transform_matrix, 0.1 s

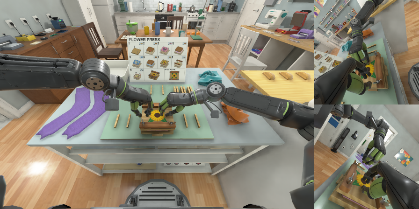R 410 -37 880, 1 50 -87, 1 87 50, 12, tips 15 34 124, 24 61 125, 6 60 126, -10 40 66, -21 39 60. L 376 56 920, 0 0 -100, -41 91 0, 12, tips 14 -33 124, 24 -60 126, 6 -61 126, -10 -41 66, -22 -39 59. Base. Head 0 46. Camera 102 0 1258, 70 0 -72, 0 -100 0
right matrix: -1.000 0.014 0.009 0.410 0.017 0.866 0.500 -0.037 0.000 0.500 -0.866 0.880; gripper: 0.012; thumb: 0.015 0.034 0.124; index: 0.024 0.061 0.125; middle: 0.006 0.060 0.126; ring: -0.010 0.040 0.066; little: -0.021 0.039 0.060
left matrix: -0.912 -0.409 -0.005 0.376 -0.409 0.912 -0.004 0.056 0.006 -0.001 -1.000 0.920; gripper: 0.012; thumb: 0.014 -0.033 0.124; index: 0.024 -0.060 0.126; middle: 0.006 -0.061 0.126; ring: -0.010 -0.041 0.066; little: -0.022 -0.039 0.059
base: 0.000 0.000 0.000
head: -0.001 0.801

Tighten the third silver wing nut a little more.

right matrix: -1.000 0.015 0.007 0.409 0.016 0.866 0.500 -0.037 0.001 0.500 -0.866 0.877; gripper: 0.019; thumb: 0.015 0.027 0.125; little: -0.021 0.039 0.059
left matrix: -0.747 -0.665 -0.005 0.387 -0.665 0.747 -0.005 0.055 0.007 -0.001 -1.000 0.920; little: -0.021 -0.039 0.058
head: 0.000 0.801
